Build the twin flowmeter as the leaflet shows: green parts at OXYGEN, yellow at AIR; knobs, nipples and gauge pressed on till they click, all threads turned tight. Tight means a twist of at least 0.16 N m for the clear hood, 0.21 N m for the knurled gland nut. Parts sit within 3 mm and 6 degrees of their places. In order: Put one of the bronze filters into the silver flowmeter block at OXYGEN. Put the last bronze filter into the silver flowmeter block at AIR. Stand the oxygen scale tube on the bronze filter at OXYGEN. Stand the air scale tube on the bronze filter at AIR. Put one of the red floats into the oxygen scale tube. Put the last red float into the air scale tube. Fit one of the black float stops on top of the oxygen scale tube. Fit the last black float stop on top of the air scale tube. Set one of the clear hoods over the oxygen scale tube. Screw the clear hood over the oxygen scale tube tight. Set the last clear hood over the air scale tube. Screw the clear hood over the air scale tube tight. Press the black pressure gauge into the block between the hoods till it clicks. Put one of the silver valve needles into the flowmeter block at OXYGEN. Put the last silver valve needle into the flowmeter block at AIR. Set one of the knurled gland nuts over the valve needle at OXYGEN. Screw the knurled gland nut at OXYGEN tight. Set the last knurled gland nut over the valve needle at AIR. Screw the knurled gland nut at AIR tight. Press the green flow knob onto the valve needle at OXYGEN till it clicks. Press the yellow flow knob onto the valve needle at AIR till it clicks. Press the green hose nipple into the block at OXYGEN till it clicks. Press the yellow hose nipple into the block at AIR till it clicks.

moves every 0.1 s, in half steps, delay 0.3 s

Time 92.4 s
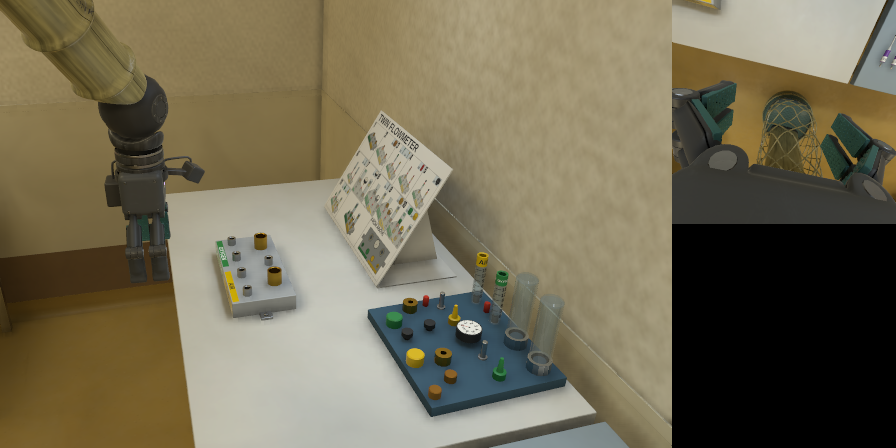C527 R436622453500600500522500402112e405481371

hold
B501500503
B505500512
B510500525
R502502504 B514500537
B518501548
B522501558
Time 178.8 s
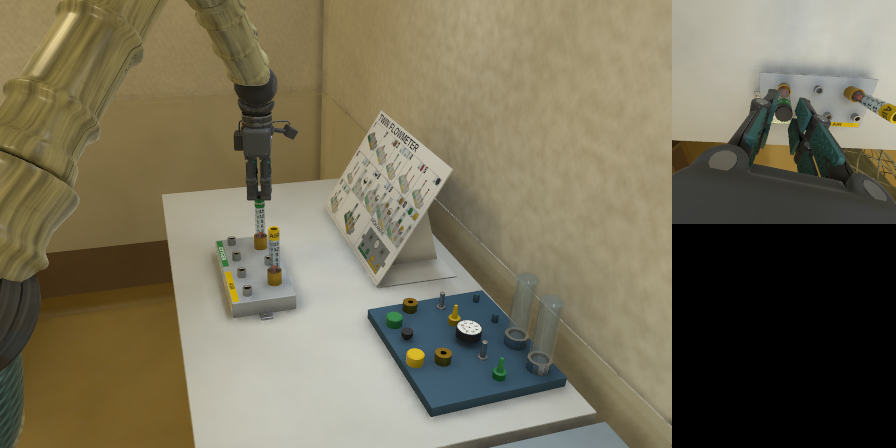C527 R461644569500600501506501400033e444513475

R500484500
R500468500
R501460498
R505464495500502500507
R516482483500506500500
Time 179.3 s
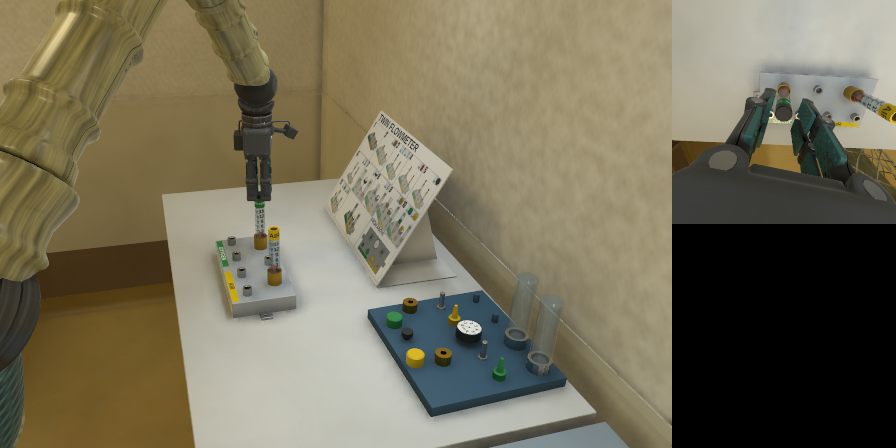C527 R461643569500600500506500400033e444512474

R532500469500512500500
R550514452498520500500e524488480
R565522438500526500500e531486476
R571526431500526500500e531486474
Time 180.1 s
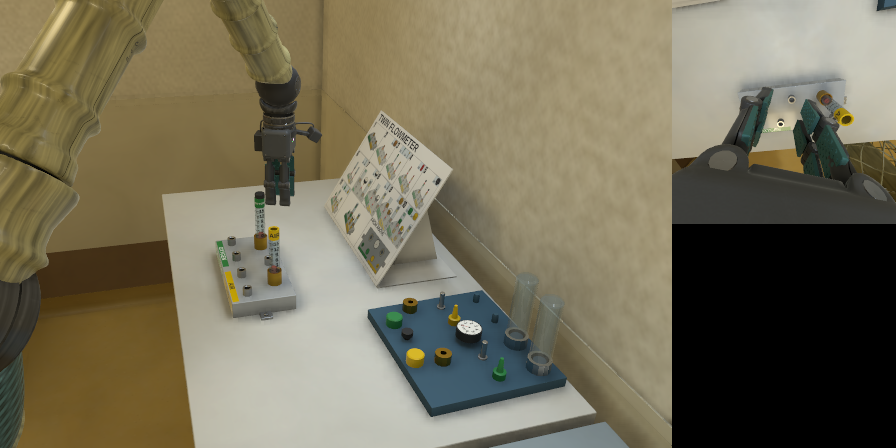C527 R476640554500600501486501401040e450505466

R573528428500528500500
R571526429500528500500
R571526429500528498500
R571526431500528498500
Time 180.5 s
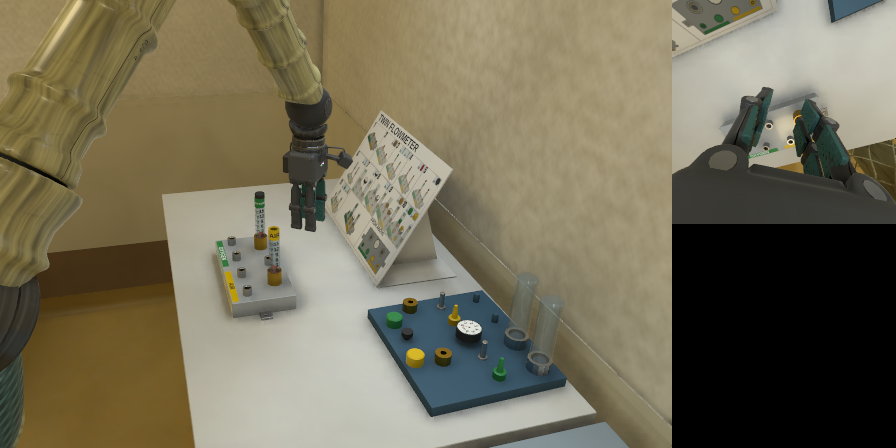C527 R491646538500600500465500406040e457504460

R571526431498528500500
R573526430500526500500e544508477
R571526431500526500500e543510475
R569526431500526498500e540510480
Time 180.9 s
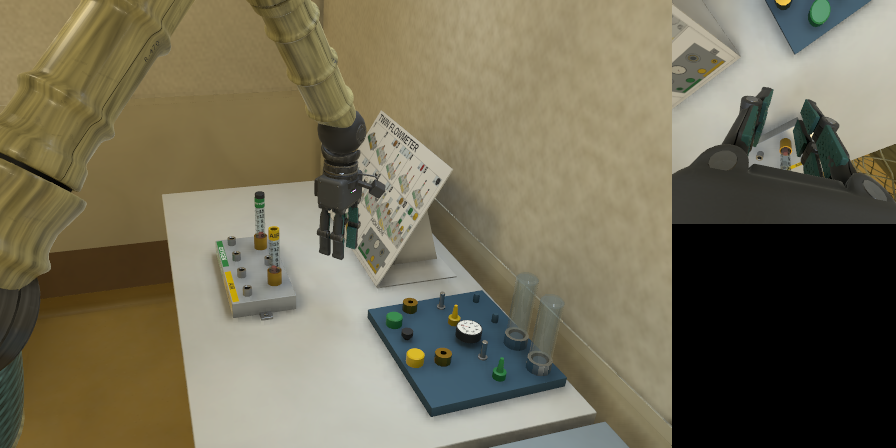C527 R507652522500600500446500416040e464504456

R566524436500526498500e538510480
R558522442500524500500
R549520449498520500500
R541516459498516499500
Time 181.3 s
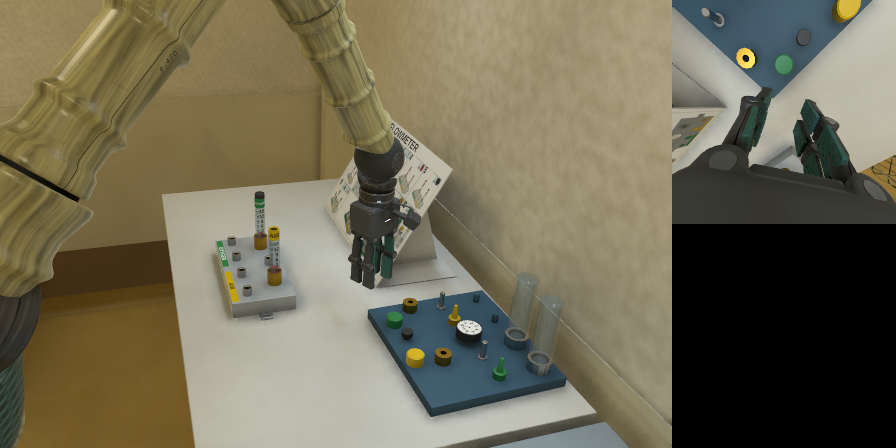C527 R523658507500600500430500429040e474506450

R532512469500512498500
R521514478500510498500
R513518486500506500500
R509518494
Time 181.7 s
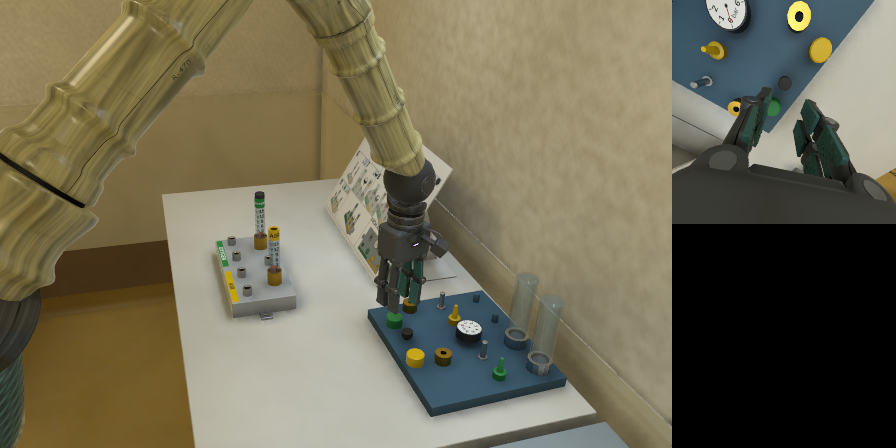C527 R534663495500600500419500441040e481509447

R503516497
hold
hold
hold
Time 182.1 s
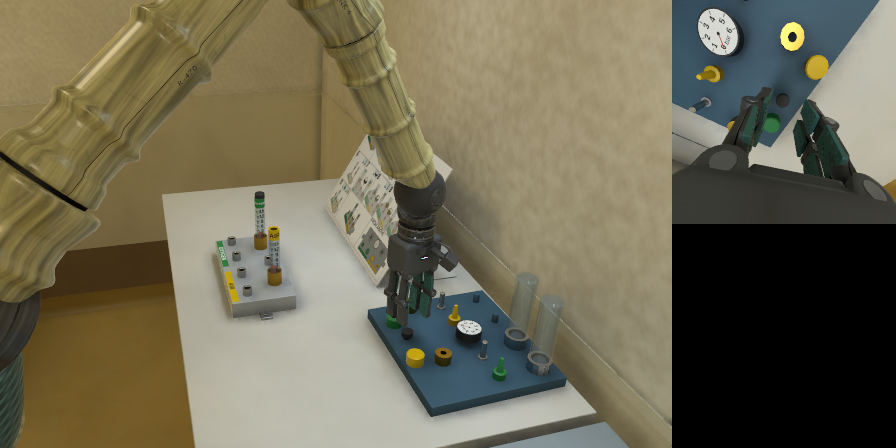C527 R538667492500600500417500445040e485511446

R500500500
hold
hold
hold
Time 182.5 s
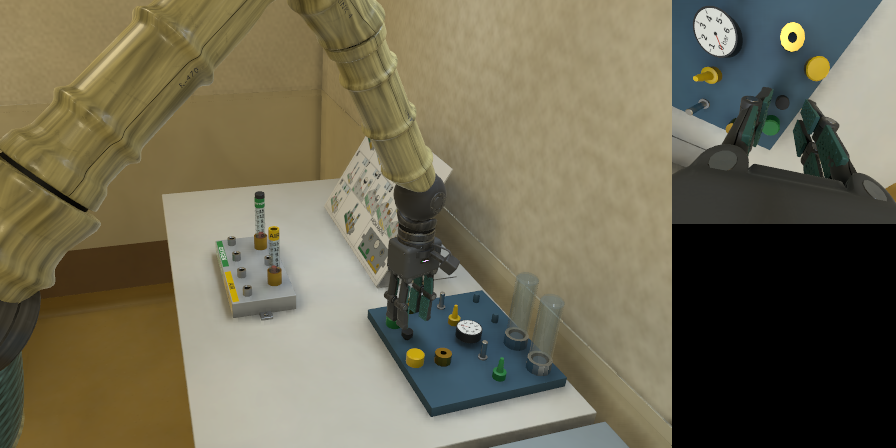C527 R538668491500600500417500445040e485512447

R500514502
R502528501
R502536501
R500534500
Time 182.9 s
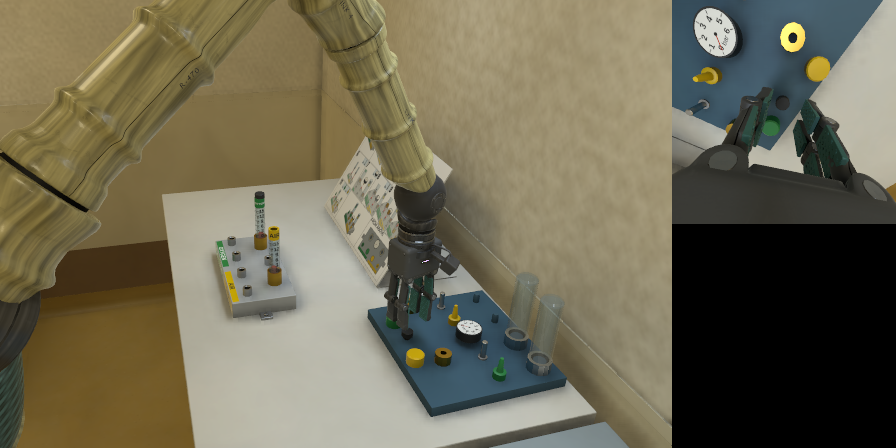C527 R538668491500600500417500445040e485512447

R498524500
R498516500
hold
R500502500
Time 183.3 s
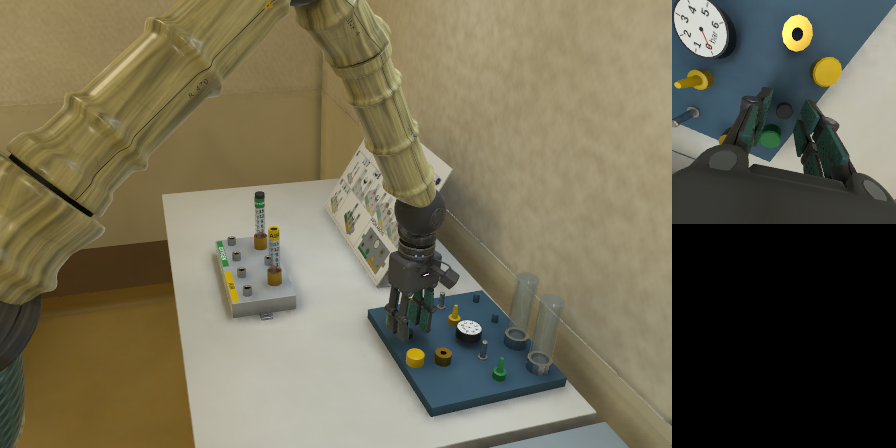C527 R539676492500600500417500445040e488517449

R500498500500500500475
hold
hold
hold
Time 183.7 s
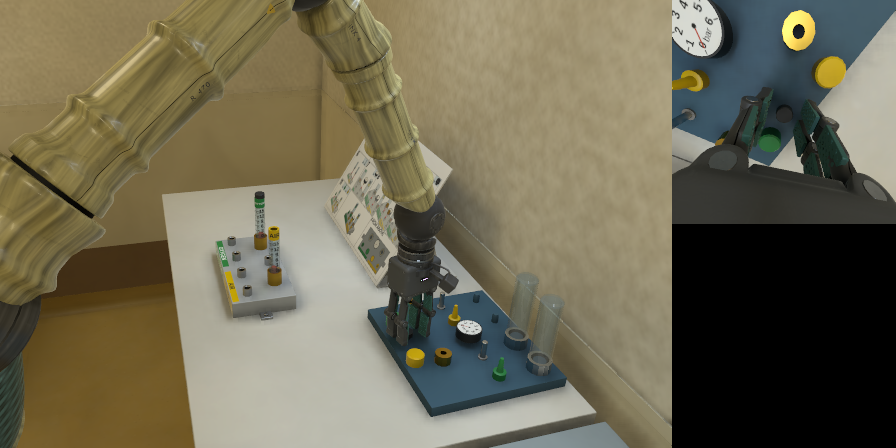C527 R539677492500600500417500445039e488518450

hold
hold
R498486500
R496474501e493480487
R487470505e485478491
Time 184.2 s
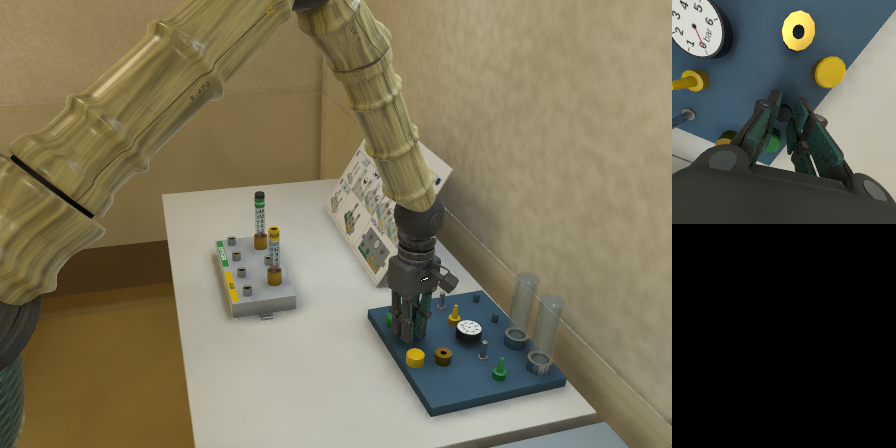C527 R538677492500600500417500445019e488518450

R473472515e474478502
R452466529e456470513
R432460540e443466518
R420454545e433464519
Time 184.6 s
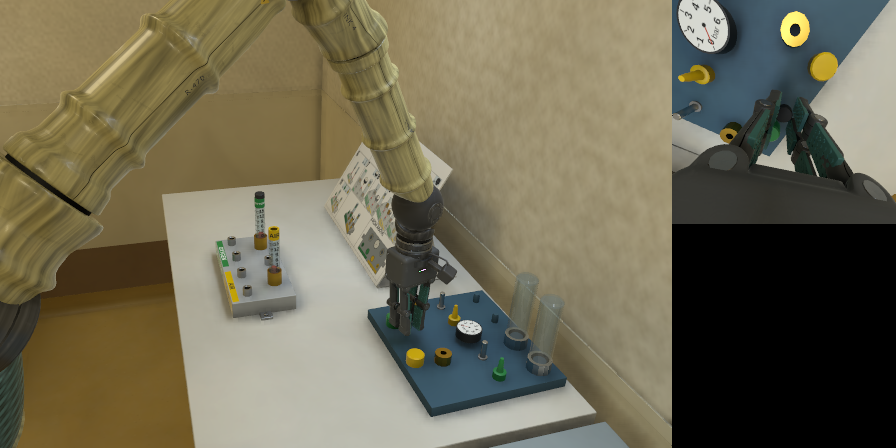C527 R537672493500600500417500445019e487515449

R420454545e432464517
R422454544e434466515
R422456544e433468513
R421456547e432470509
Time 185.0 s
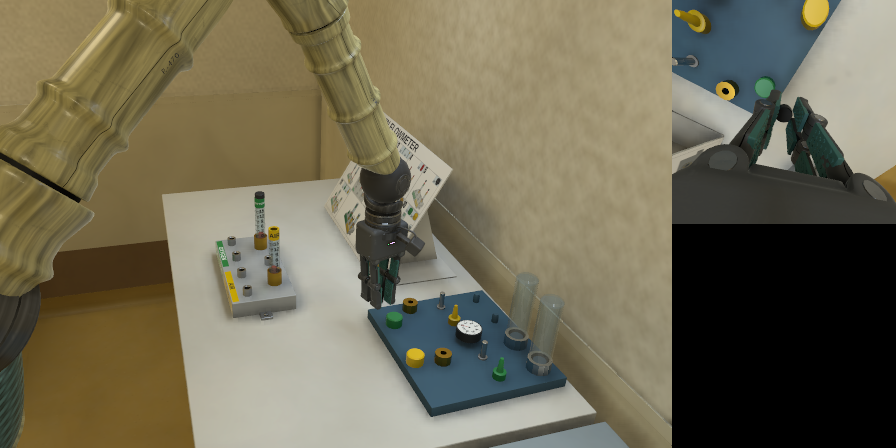C527 R522663502500600500417500445019e474508453

R419456545e432472509
R420454545500500500500e432474507
R423454546e433476504
R422456544e435480504
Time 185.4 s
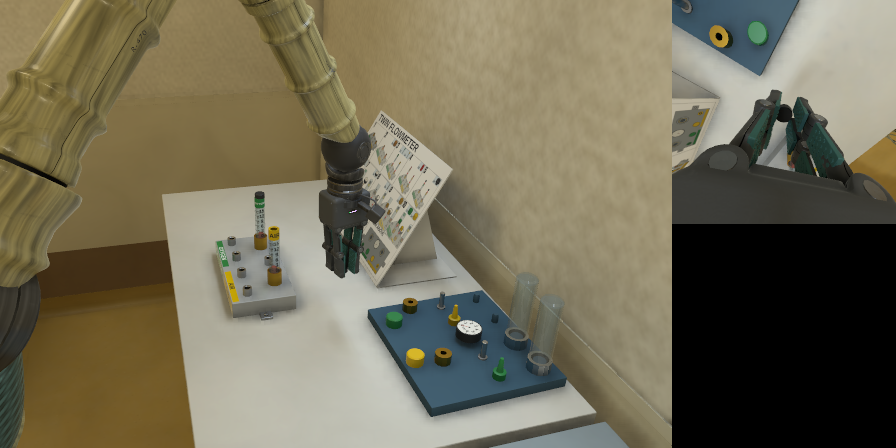C527 R505653512500600500417500445019e459501456

R426458543e439482503
R435464537e447486501
R442468533e455488501
R453474526e468490498
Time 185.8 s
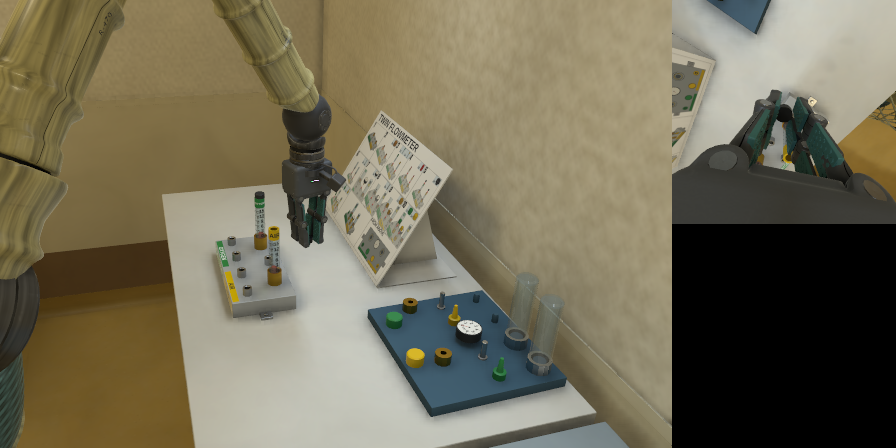C527 R488643522501600500417500445019e443495458

R462480522e486492493
R473492515e503498495
R481502513e508500498
R490510509e509504504
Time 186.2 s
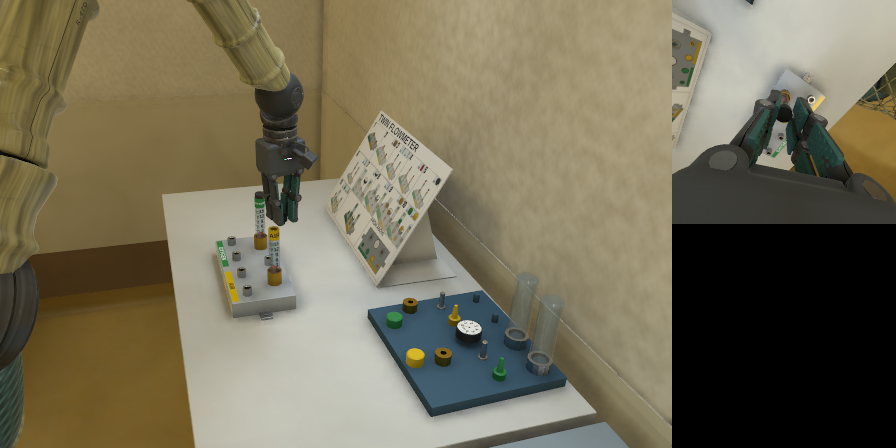C527 R476637529501600500417500445019e432493458

R495512503e506506507
R498508500e503504503
Re500502502
hold
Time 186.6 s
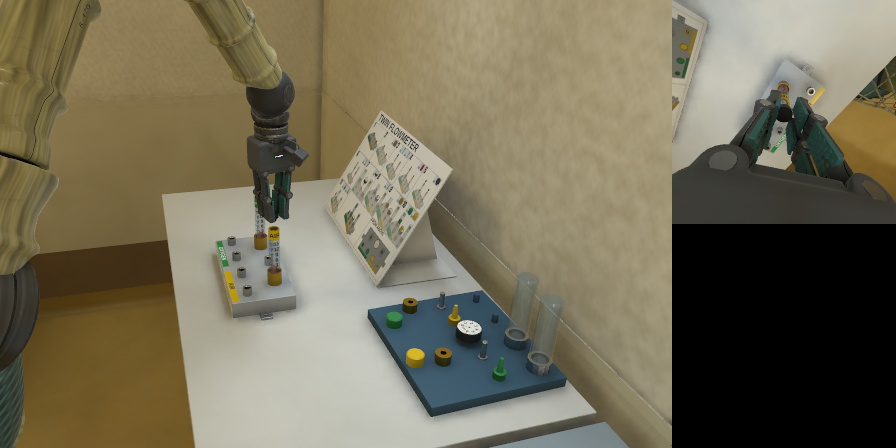C527 R472637531500600500417500445019e433493458

hold
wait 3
R500508502
R500516502
R500520502
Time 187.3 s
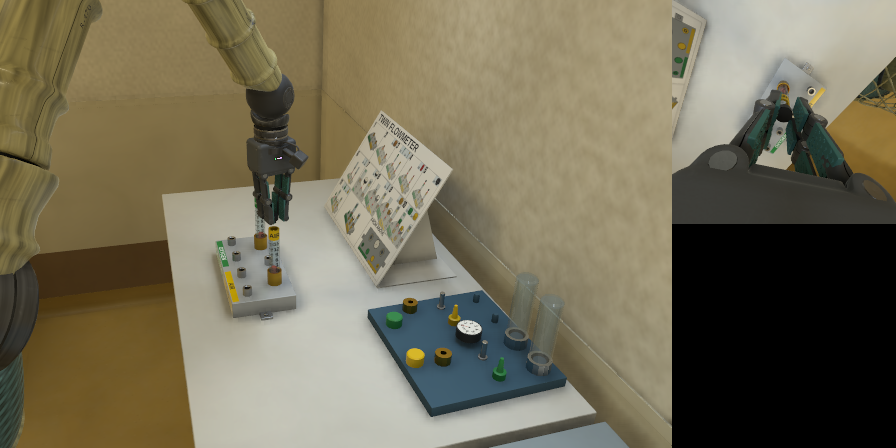C527 R472638531500600500417500445019e433493458

R500518502
R500514500
R500512500
hold
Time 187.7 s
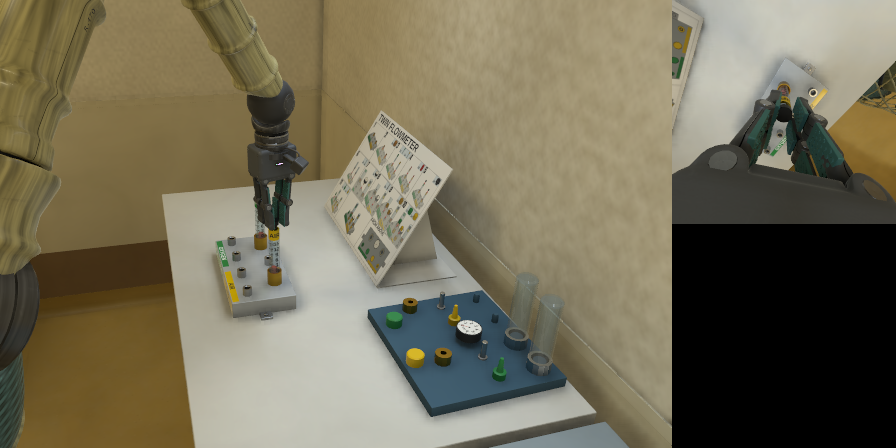C527 R472642532500600500417500445019e434495460

hold
hold
R500500498500500500514
hold
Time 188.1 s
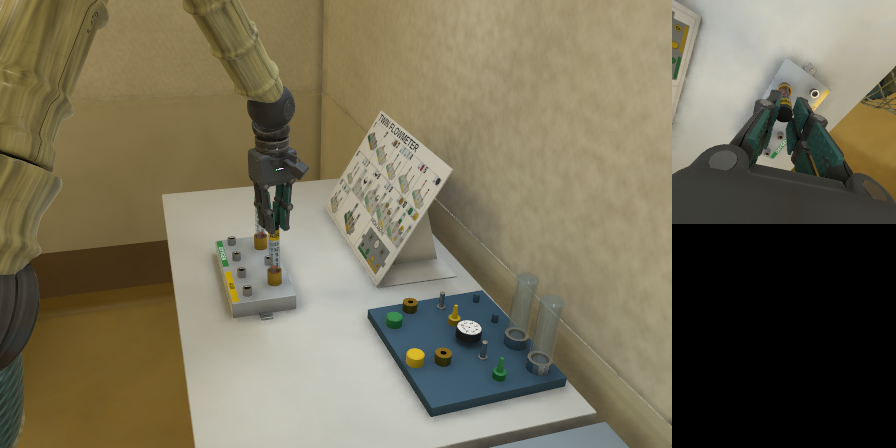C527 R472644532500600500417500445019e435496462

hold
hold
hold
hold
R498484500
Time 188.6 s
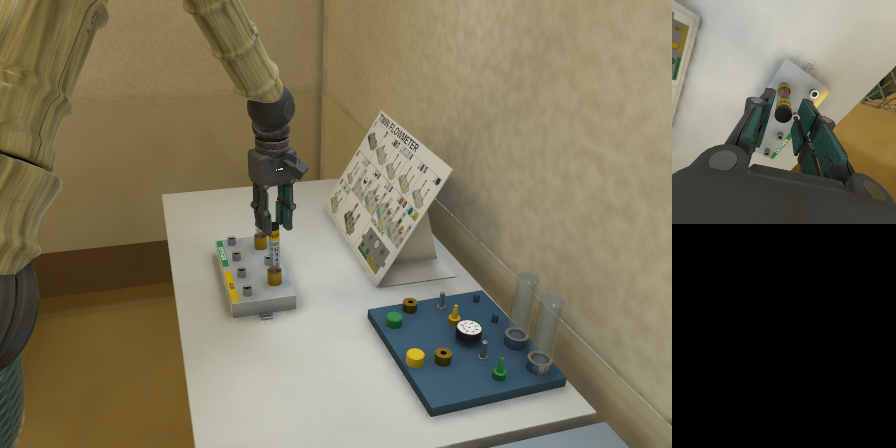C527 R472644532500600500417500445033e435496461

R500472500500500500522
R507470496500498500500
R518478491500494500500
R545488481500486500500e541492475
R568494468500476500500e566494469
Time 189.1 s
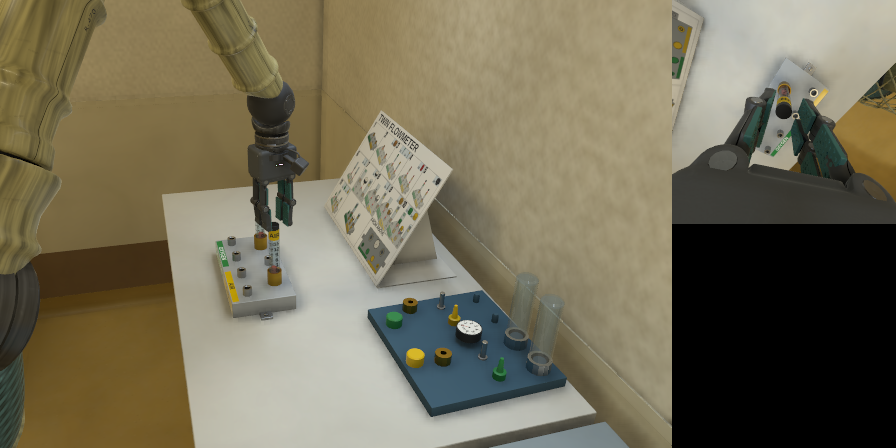C527 R472641532500600500417500445036e434495460

R589496459500470500500e581496463
R596496455500468500500e586498458
R596496455500466500500e585502454
R596496455500466500500e581506453
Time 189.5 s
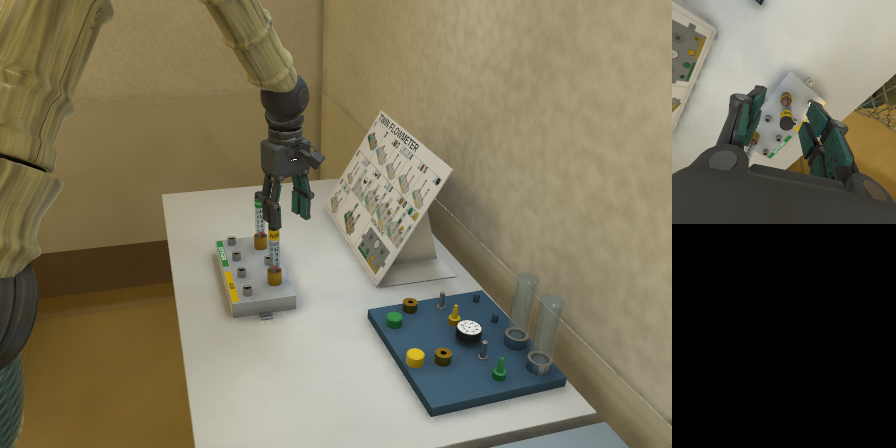C527 R481638527500600500423500436055e442493455

R597496453500466500500e580508451
R598494455500466498500e578510450
R598494455500466498500e576512448
R596494455500468498500e573516447
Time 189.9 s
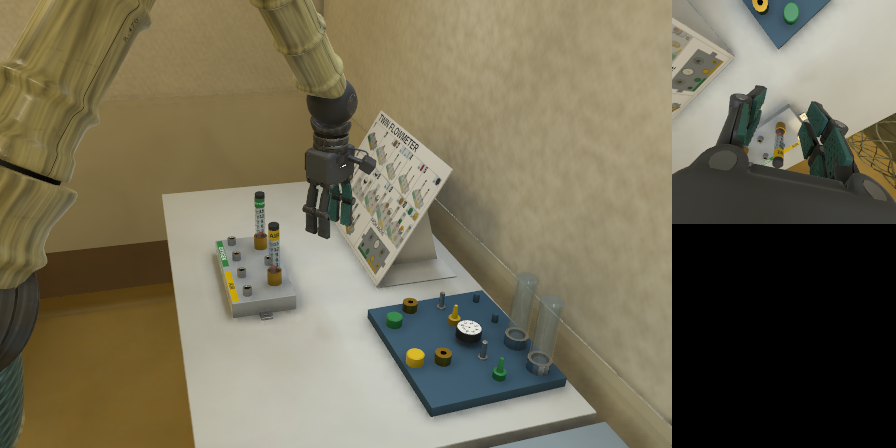C527 R503637517500600501442500419055e461493444

R596494455500468500500
R598496455500466500500
R598496455500466498500
R596496455500466498500
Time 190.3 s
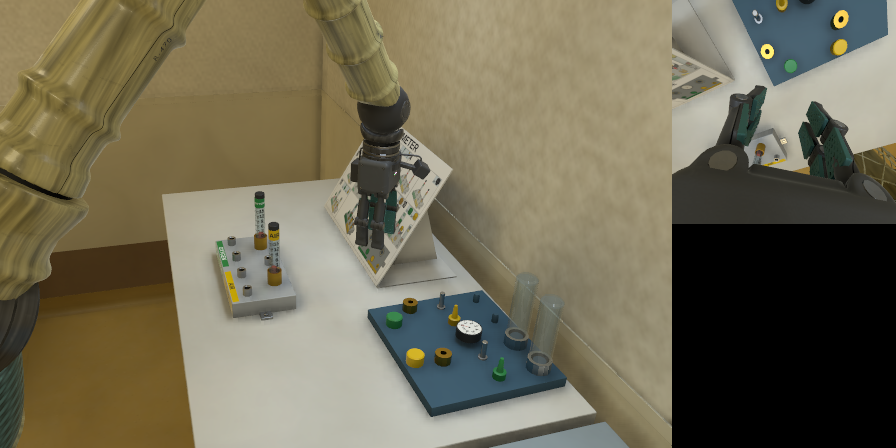C527 R524636507500600501465500406055e478496432

R596494457500466498500e564532443
R596494455500468500500e564536443
R598496455500468500500e557538447
R596496455500466498500e553540450
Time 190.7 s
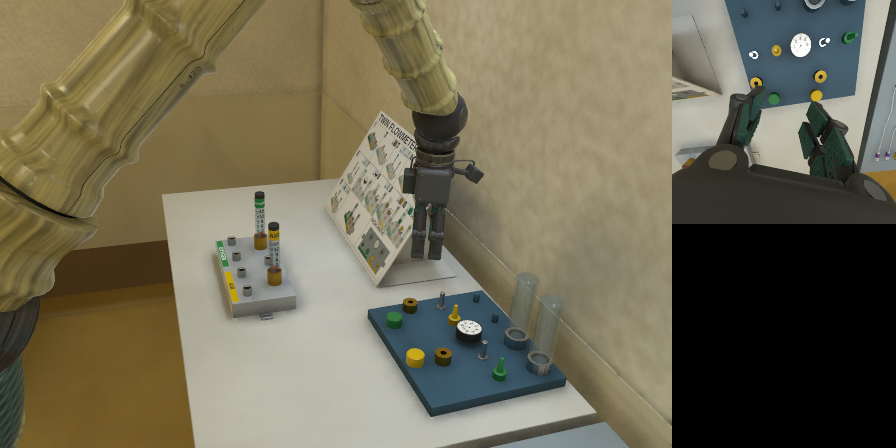C527 R546635496500600501490501400055e493501419

R595494458500466498500e550540452
R593494458500468498500e545540458
R583496461500472498500e541540465
R572498466500476498500
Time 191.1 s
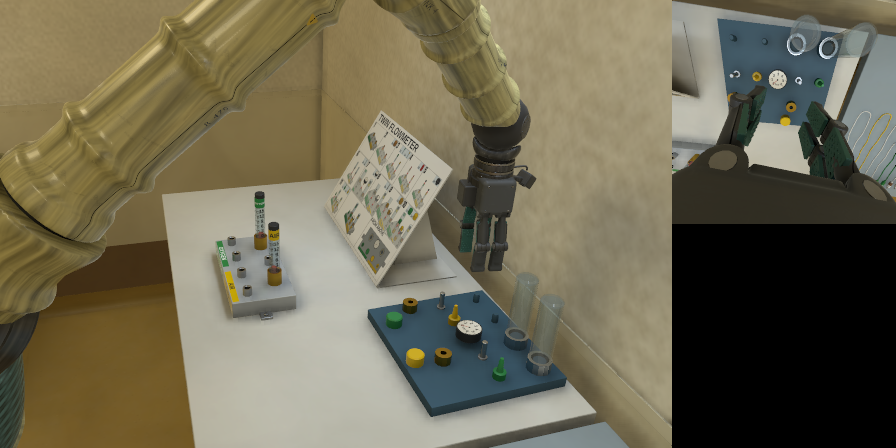C527 R568634486499600500516501401055e506510406

R559496473500480500500
R546498478500482500500
R532504486500488498500
R519510493500494498500
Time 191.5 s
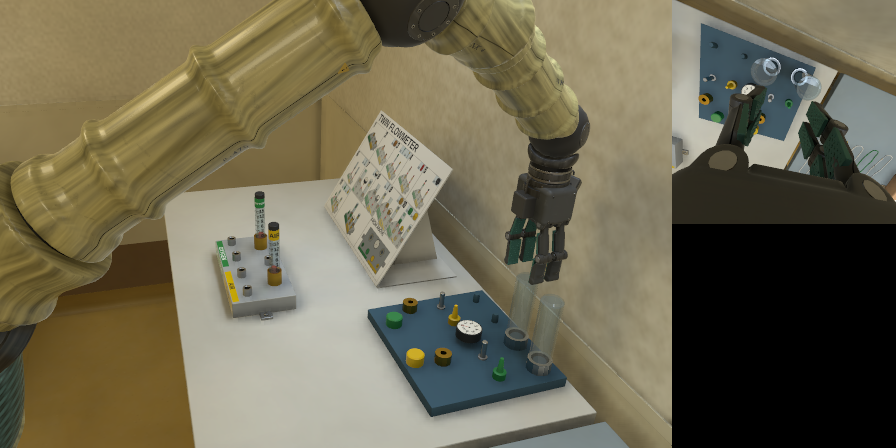C527 R586633476500600500538500407055e515518397

R510514498500496498500
R502514500
R500508500
hold
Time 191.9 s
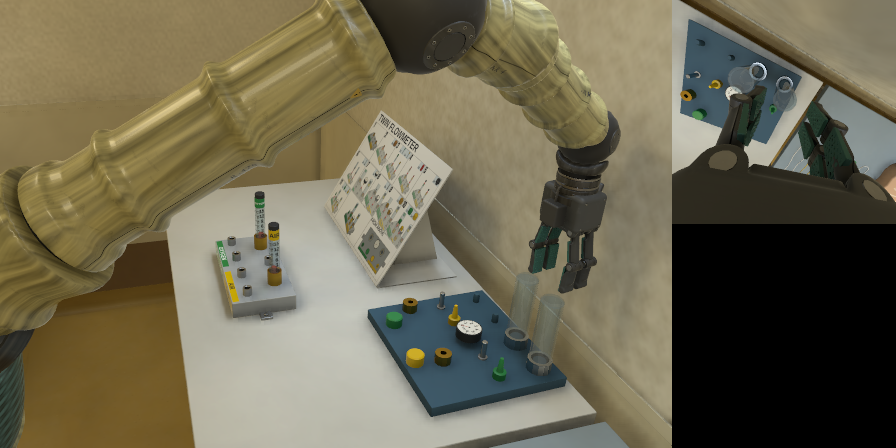C527 R594634473500600500546500411055e519523396

R498498500
hold
hold
hold
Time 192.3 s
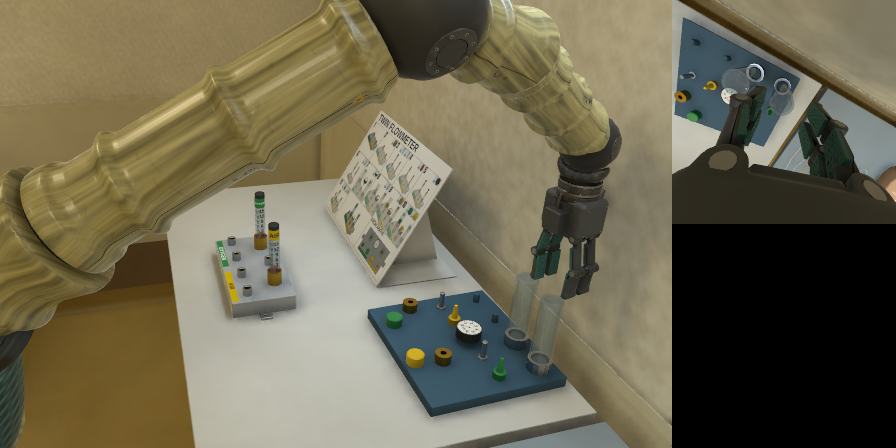C527 R595636472500600500547500412055e519524396

hold
hold
R496498501
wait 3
R498514500
R497530503
R497546503
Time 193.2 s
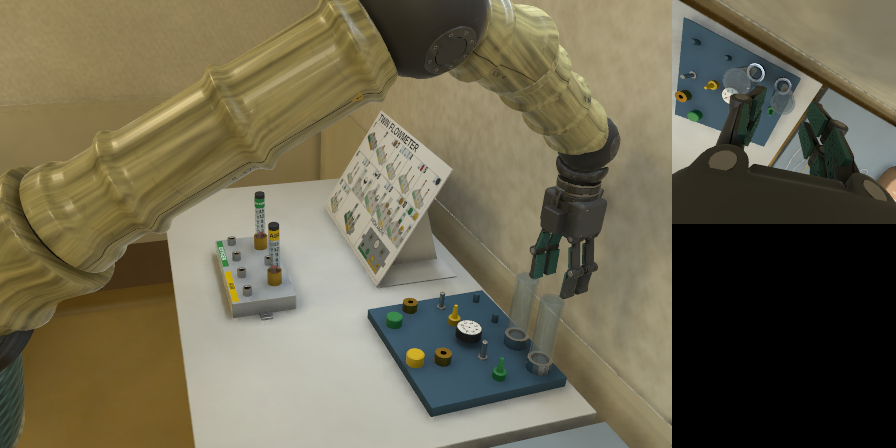C527 R595636472500600500547500412055e519524396

R497552503e514526507
R496548501
R498538500
R498526500
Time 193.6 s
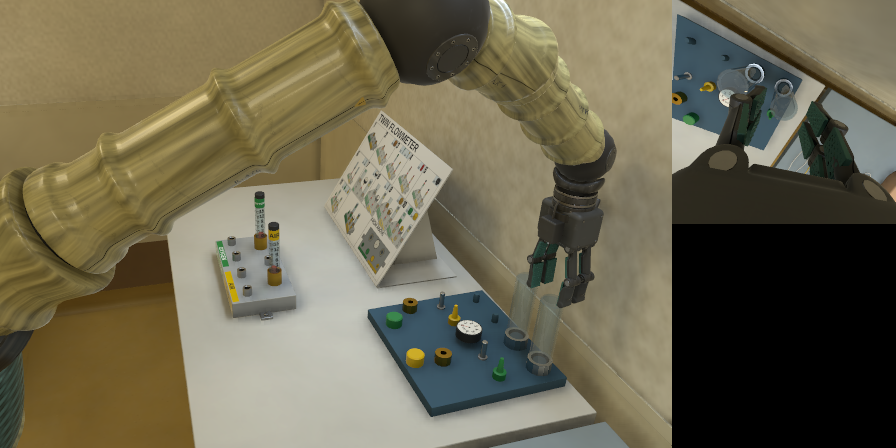C527 R594642473500600500547500412055e520526398

R498514500
R498506500
hold
hold
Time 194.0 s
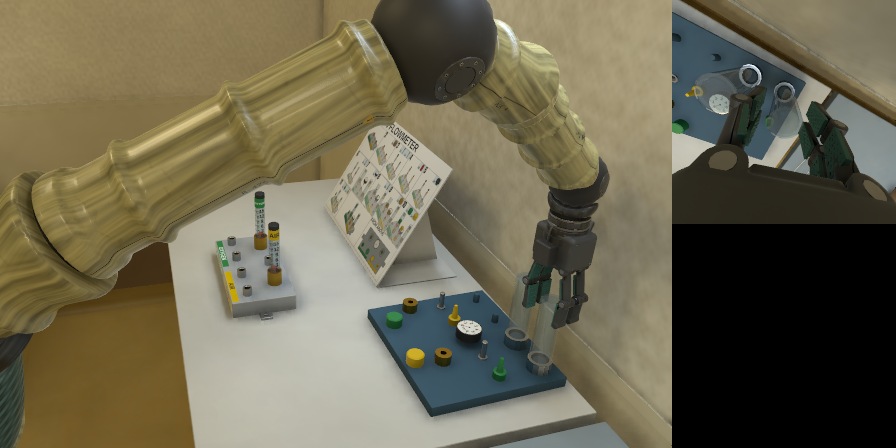C527 R594652473500600500547500412055e523531399

R498498500500500500476
hold
hold
hold
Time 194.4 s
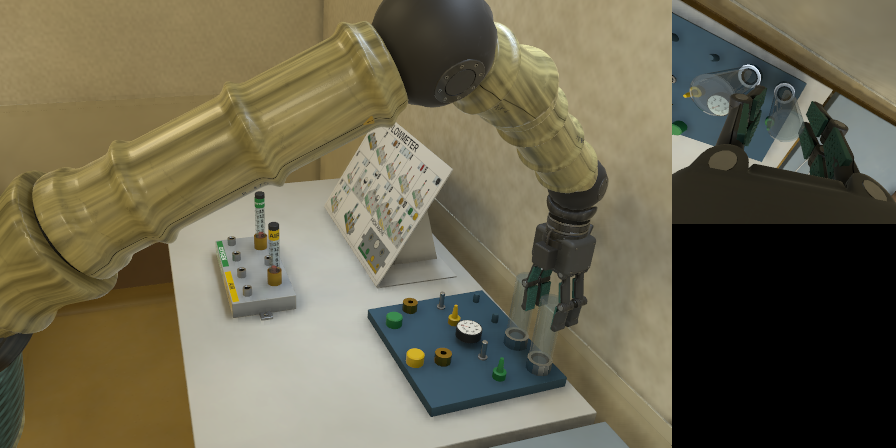C527 R594653473500600500547500412055e523531399

hold
R500498500500500500494
hold
R498498500
hold
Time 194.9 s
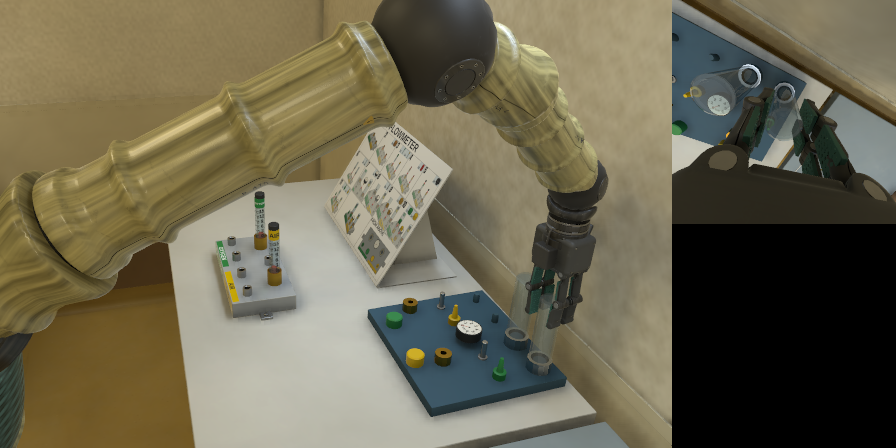C527 R594652473500600500547500412036e523531399

R498496500
R498480500
R498460500
R498436500
R498416500
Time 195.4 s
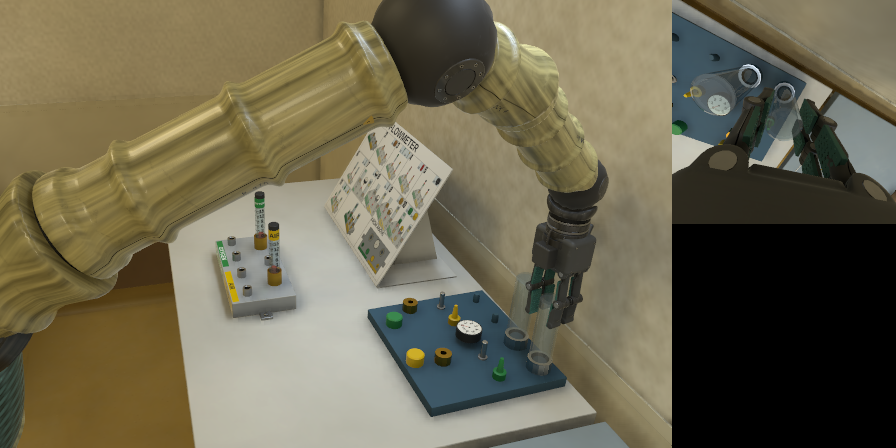C527 R594652473500600500547500412036e523531399

R498402500e482464478
R496394501
R493396504
R486400512
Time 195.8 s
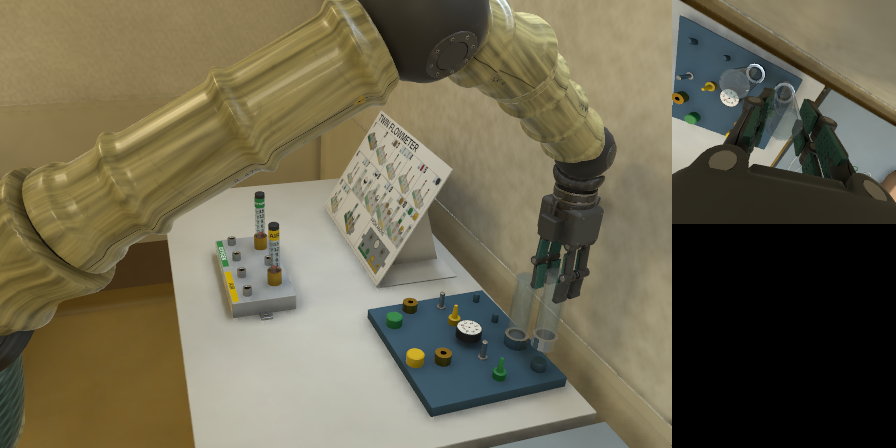C527 R594637473500600500547500412036e520525397

R470414522500494500500
R454434530498486500500e479470497
R438454540498476500500
R426470551500468500500
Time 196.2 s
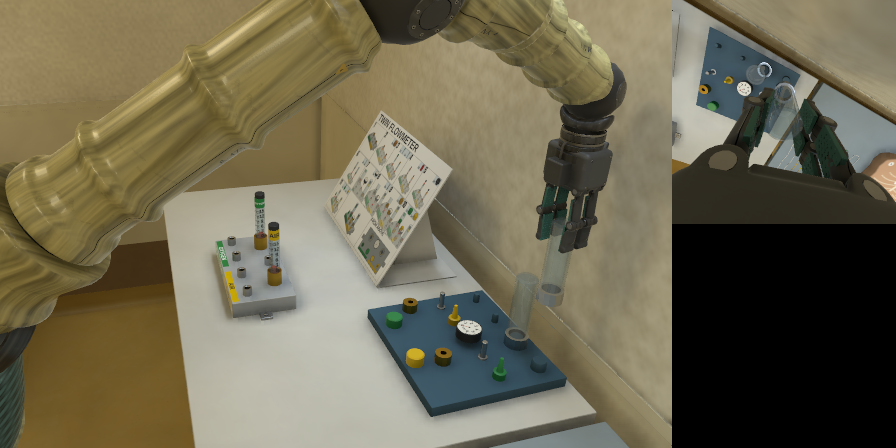C527 R592615475500600501548500412036e514516393

R418486560500466502500
R412494561500466502500
R410498562500466500500e484488518
R410498562500468500500e486490520
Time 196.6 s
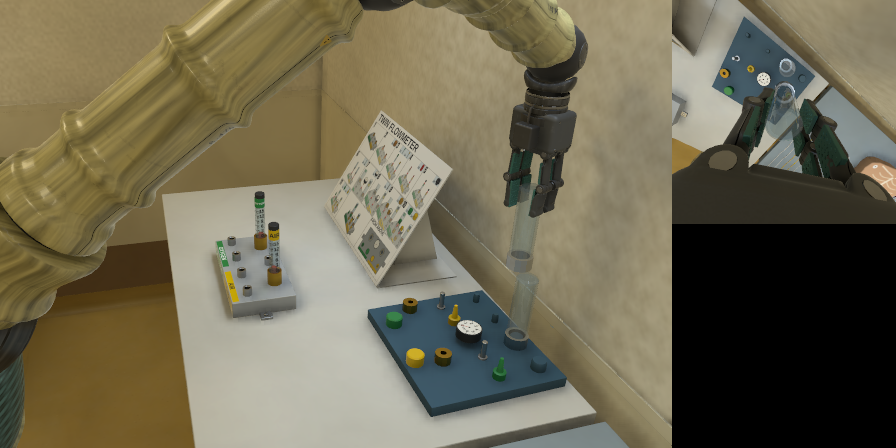C527 R578606484500600500564500423036e509509394

R412500559500468502500
R412498561500468502500
R412498561500468500500
R410498562500468500500e484494533
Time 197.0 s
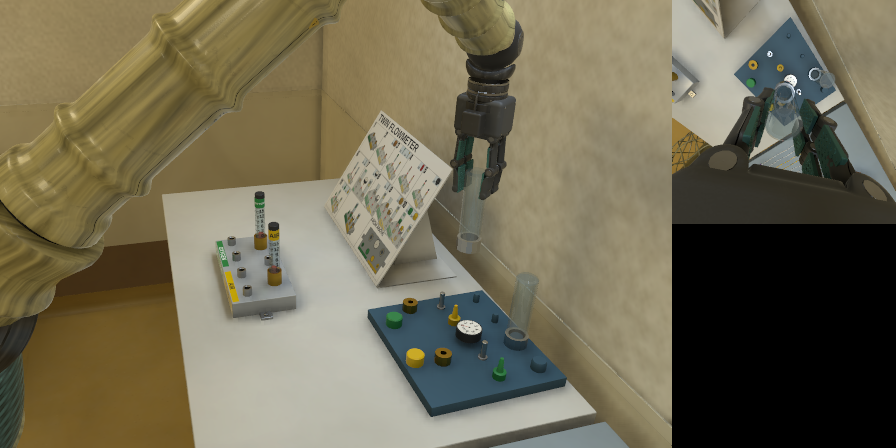C527 R559606498500600500581500442036e505506399

R410500562500468502500
R412500561500468502500
R412500561500466502500
R412498561502468500500e485502539
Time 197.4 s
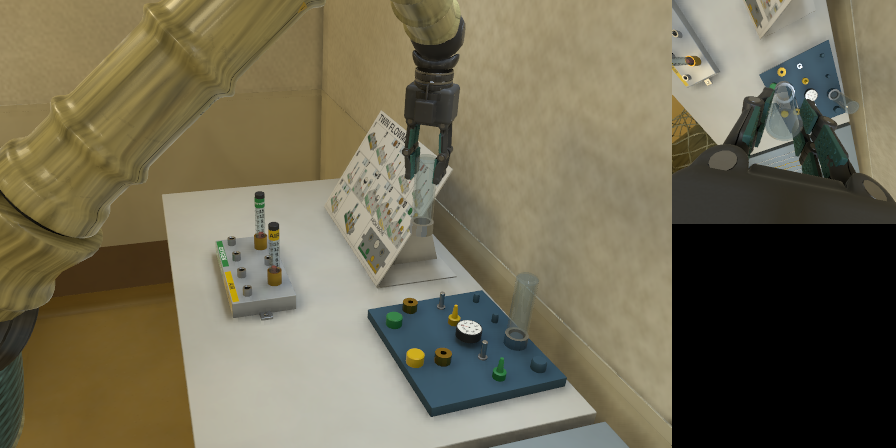C527 R540606512500600499593499464036e501504407

R410498562502468500500
R412500559500468502500
R412500561500468502500
R412498561500468500500e479508549
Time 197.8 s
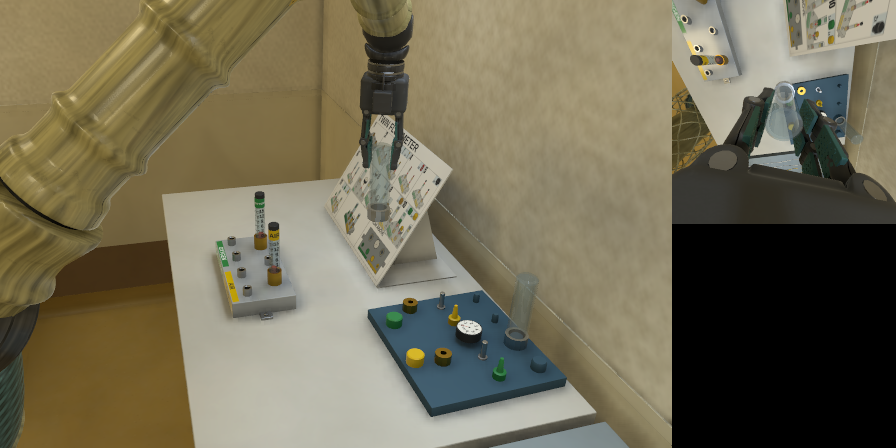C527 R521606526500600500599499488036e497503416

R410498562500466500500
R412500561500466502500
R412500559500468502500
R412500559500468500500e474512552
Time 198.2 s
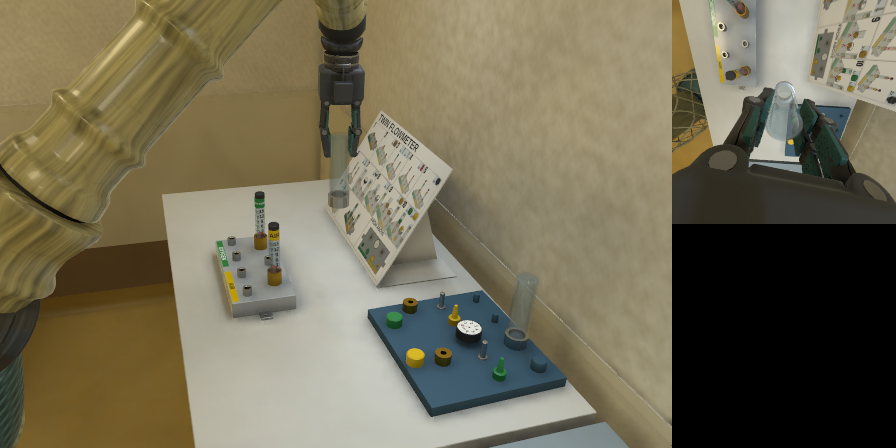C527 R501606540500600499599500513036e492504427

R412498559502468500500e474516552
R416500558502470500500e472516552
R427500553500472500500
R435500545500476502500
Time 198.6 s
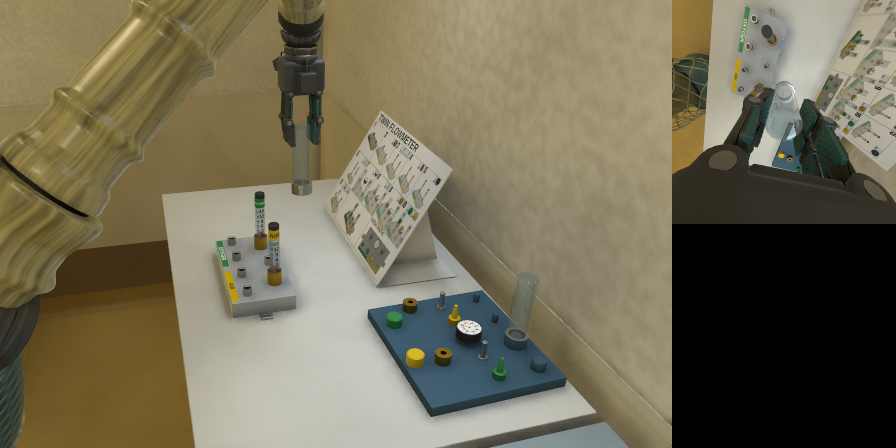C527 R482606554500600499593500538036e486507439

R445500536500480502500
R457500527502484500500
R470506520502490500500
R481512513500494500500
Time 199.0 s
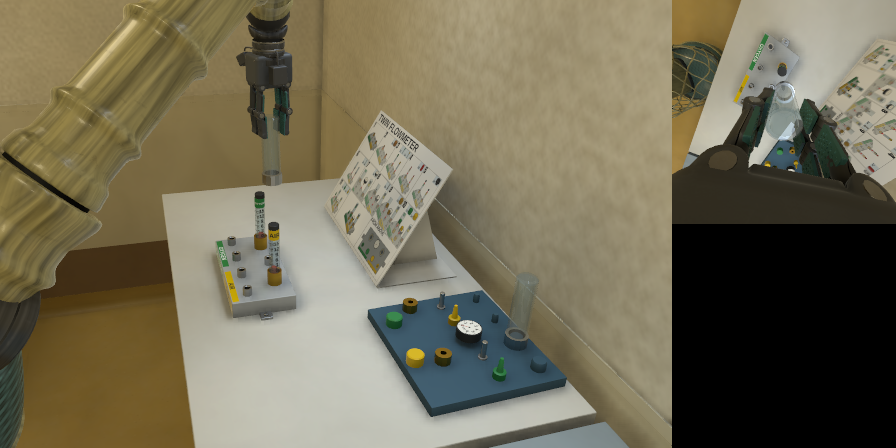C527 R467606565500600499583500555036e480510451

R491516506500496502500
R497514503
R500508500500500500500
hold
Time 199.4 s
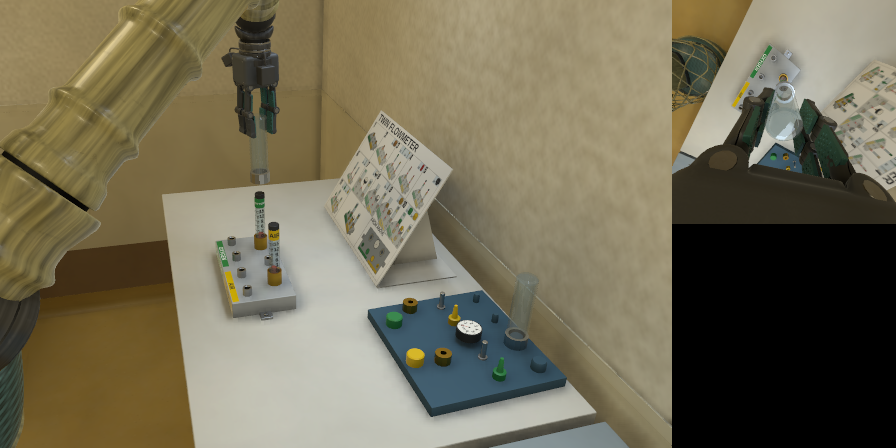C527 R461608569500600500579500562036e476512456

hold
hold
hold
hold
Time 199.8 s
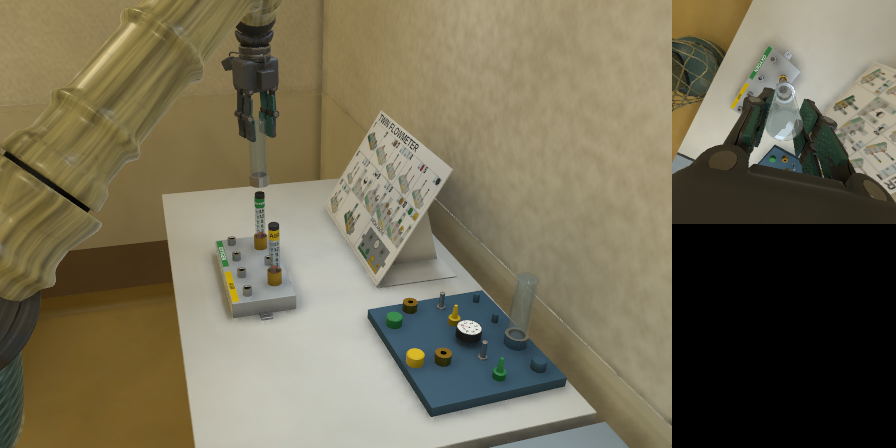C527 R461610569500600500579500562036e476513457

hold
R497510497
R499522494
R499526496
R500524498e509512504
R498524499
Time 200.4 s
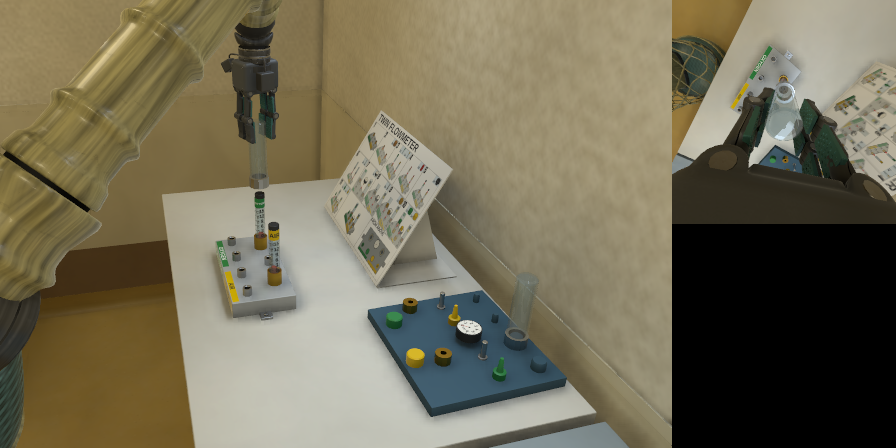C527 R461611569500600500579500562036e476513457

R500526498
R500542500
R498560500
R498570500
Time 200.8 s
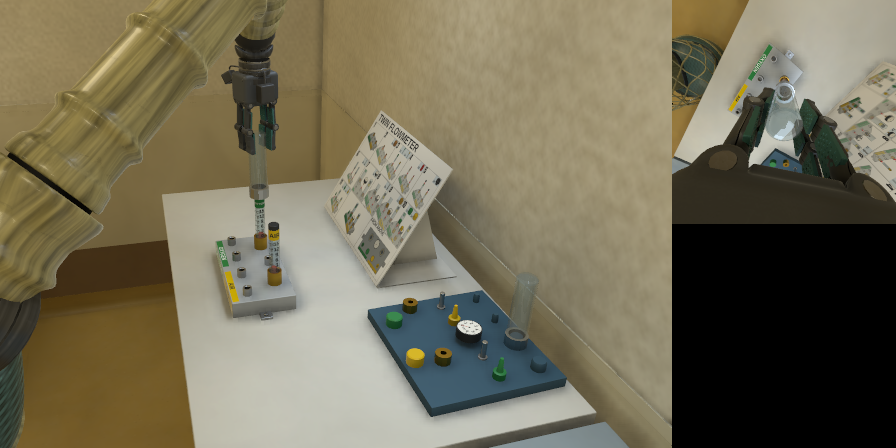C527 R461617568500600500579500562036e478515458

R500566500
R500552500e508526515
R500540498
R500528500
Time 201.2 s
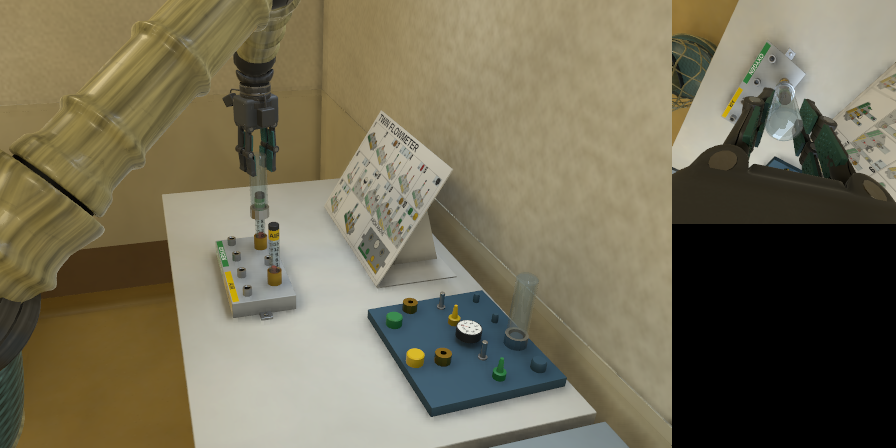C527 R461630569500600499579500562036e478520461

R498518500
hold
hold
hold
